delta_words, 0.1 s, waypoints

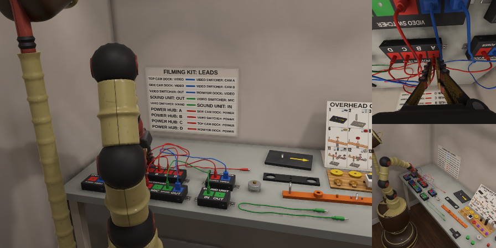R -180 583 1230, 14 85 51, -96 -1 29, 10. Base. Camera 1489, -1 33 94, 100 4 0

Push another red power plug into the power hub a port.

R down 12 away 2 tipaway 0 close 9 B500501500
